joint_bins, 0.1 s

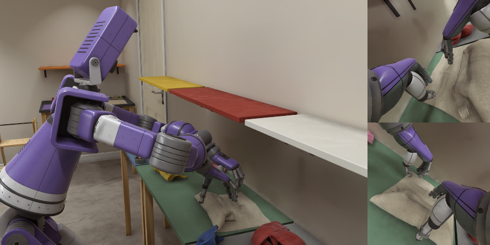R joints 104 56 -98 118 36 -65 79, 507 -181 54, -1 0 -100, 100 -3 -1, 96, tips 15 -12 123, 21 104 125, 4 106 125, -13 107 122. L joints 90 16 -76 75 55 -40 10, 608 -90 49, 13 -15 -98, -64 75 -19, 22, tips 15 -29 124, 21 -65 125, 4 -65 125, -12 -66 122. Torso joints 400. Base. Camera 17 -1287 605, 31 93 -22, 95 -32 -2

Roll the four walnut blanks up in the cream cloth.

130 127 123 128 125 130 131 255 128 128 128 128 128 128 128 128 128 128 128 128 129 123 128 120 130 130 125 58 128 128 128 128 128 128 128 128 128 128 128 128 128 128 128 128
